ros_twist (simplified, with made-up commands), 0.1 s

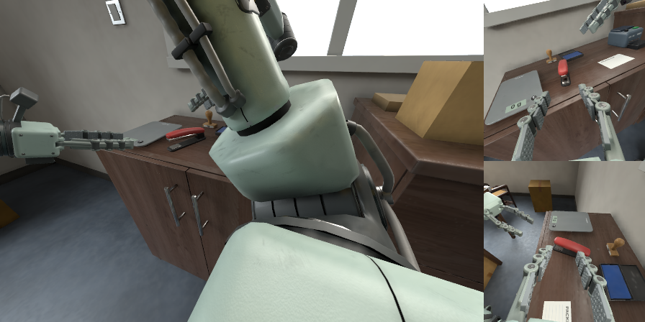R 373 -477 157, 82 -2 -58, -12 -98 -13, 50. L 539 -326 83, -29 -89 -36, -95 31 0, 60. Camera 101 -83 262, 31 -79 -53, -93 -36 0

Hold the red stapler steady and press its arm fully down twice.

finished: true
